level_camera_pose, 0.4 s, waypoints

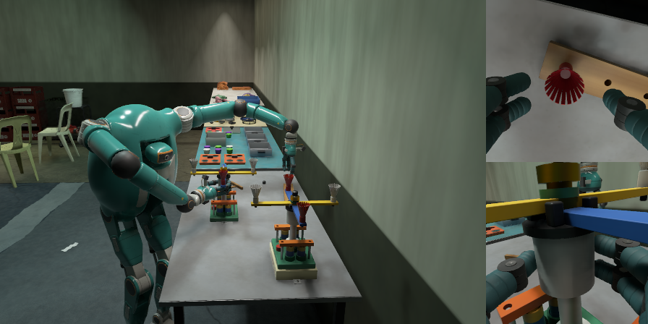R -83 561 1529, 58 -6 81, 81 3 -58, 42, tips 0 -32 145, 12 28 147, -12 27 146. L 243 606 1847, 0 100 1, 21 1 -98, 61, tips 0 39 145, 12 -38 146, -12 -39 147. Base. Camera 1506, 0 29 96, 100 -1 0
R479640632558494581581503442042t500500500i500500500m500500500 L561651712500600501521501402061t500500500i500500500m500500500 B500500500

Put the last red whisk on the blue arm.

R479640632558494581581503442027t500514496i500487497m500491498 L561653712500600501521501402056t500496500i500504500m500504500
